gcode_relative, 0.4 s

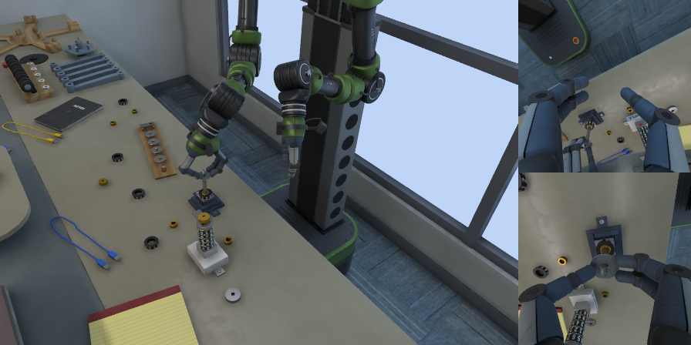R 499 138 107, 3 -3 -100, -100 7 -3, 23, tips 0 -20 129, 12 21 130, -12 21 130. L 323 301 172, 0 -1 -100, 56 83 0, 45, tips 0 32 145, 12 -31 147, -12 -30 146. Base. Camera 908 947 848, -46 -62 -63, -81 59 1

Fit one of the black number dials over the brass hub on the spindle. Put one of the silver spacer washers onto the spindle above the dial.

T1 G91 G1 X0.3 Y-0.1 Z-39.3 A0.2 B-0.1 C0.0 S20.2
T2 G91 G1 X0.0 Y0.0 Z0.0 A0.0 B0.0 C0.0 S45.5
